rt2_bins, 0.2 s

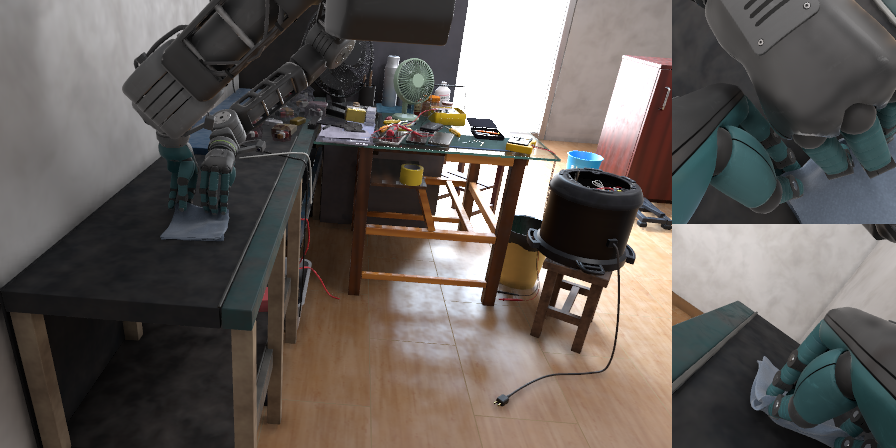R 293 -114 656, -1 47 -88, -3 88 47, 0, tips 14 39 125, 22 51 126, 4 51 126, -13 48 122. L 372 -119 655, -1 47 -88, -3 88 47, 0, tips 17 -34 124, 22 -49 125, 6 -46 125, -12 -47 121. Base. Camera 57 886 1097, -1 -91 -42, -100 -2 6

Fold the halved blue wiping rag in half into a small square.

0 128 128 128 130 128 128 255 127 119 132 129 136 132 128 135 130 128 132 128 128 128 128 128 128 128 255 127 136 131 129 120 132 128 121 130 128 123 129 128 128 128
